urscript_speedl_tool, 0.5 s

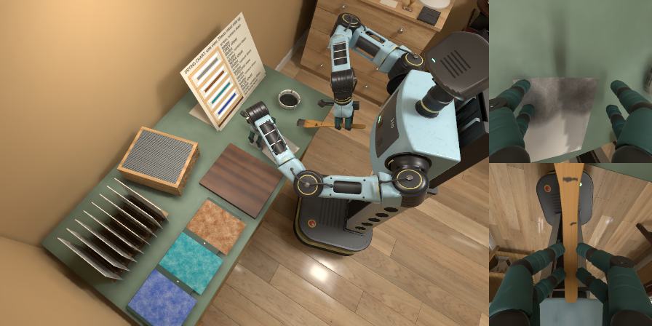R 426 888 626, 36 92 -14, 35 1 94, 11, tips 19 -13 131, 19 14 131, -19 14 130, -19 -13 131. L 117 1000 660, 18 94 27, 52 -33 79, 100, tips 19 58 131, 19 -58 131, -19 -58 131, -19 58 131. Base. Camera 1853, 3 89 45, 100 -4 0

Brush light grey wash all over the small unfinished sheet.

speedl(in_tool([0.100, 0.188, -0.071, 0.00, -0.11, 0.00]), a=5) # right
rq_move(255) # right
set_thumb([0.000, 0.000, 0.000]) # right
set_index([0.000, 0.000, 0.000]) # right
set_middle([0.000, 0.000, 0.000]) # right
set_ring([0.000, 0.000, 0.000]) # right
speedl(in_tool([0.000, 0.001, 0.000, 0.00, 0.00, 0.00]), a=5) # left
rq_move(21) # left
set_thumb([0.000, 0.000, 0.000]) # left
set_index([0.000, 0.000, 0.000]) # left
set_middle([0.000, 0.000, 0.000]) # left
set_ring([0.000, 0.000, 0.000]) # left
set_base([0.000, 0.000, 0.000])
